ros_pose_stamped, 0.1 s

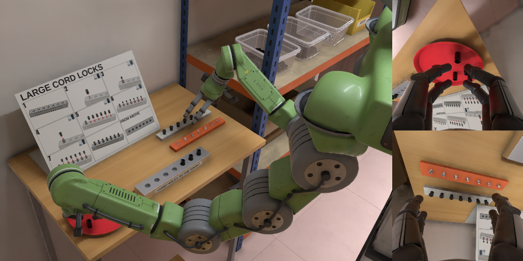R 591 -186 105, 39 2 -92, -6 100 0, 126, tips 18 -74 147, 18 74 147, -18 74 147, -18 -74 147. L 597 352 60, 29 -35 -89, 77 64 0, 23, tips 18 20 147, 18 -19 147, -18 -19 147, -18 19 146. Base. Camera -24 780 943, 42 -64 -64, -81 -58 4
right_pose: {position: {x: 0.5914, y: -0.1860, z: 0.1055}, orientation: {x: -0.028, y: 0.980, z: 0.004, w: 0.198}}
right_gripper: {position: 0.1261}
right_thumb: {thumb_x: 0.0184, thumb_y: -0.0738, thumb_z: 0.1467}
right_index: {index_x: 0.0184, index_y: 0.0736, index_z: 0.1467}
right_middle: {middle_x: -0.0184, middle_y: 0.0736, middle_z: 0.1467}
right_ring: {ring_x: -0.0184, ring_y: -0.0737, ring_z: 0.1467}
left_pose: {position: {x: 0.5967, y: 0.3525, z: 0.0602}, orientation: {x: 0.415, y: 0.880, z: -0.097, w: 0.211}}
left_gripper: {position: 0.0228}
left_thumb: {thumb_x: 0.0184, thumb_y: 0.0195, thumb_z: 0.1470}
left_index: {index_x: 0.0184, index_y: -0.0193, index_z: 0.1467}
left_middle: {middle_x: -0.0184, middle_y: -0.0187, middle_z: 0.1467}
left_ring: {ring_x: -0.0184, ring_y: 0.0190, ring_z: 0.1465}
base: {forward: 0.0000, left: 0.0000, turn_left: 0.000}

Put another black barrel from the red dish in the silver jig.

right_pose: {position: {x: 0.5915, y: -0.1859, z: 0.1054}, orientation: {x: -0.028, y: 0.980, z: 0.005, w: 0.198}}
left_pose: {position: {x: 0.5967, y: 0.3519, z: 0.0461}, orientation: {x: 0.415, y: 0.880, z: -0.097, w: 0.211}}
left_gripper: {position: 0.0232}
left_thumb: {thumb_x: 0.0184, thumb_y: 0.0202, thumb_z: 0.1468}
left_index: {index_x: 0.0184, index_y: -0.0197, index_z: 0.1468}
left_middle: {middle_x: -0.0184, middle_y: -0.0188, middle_z: 0.1466}
left_ring: {ring_x: -0.0184, ring_y: 0.0191, ring_z: 0.1464}
base: {forward: -0.0001, left: -0.0001, turn_left: 0.000}
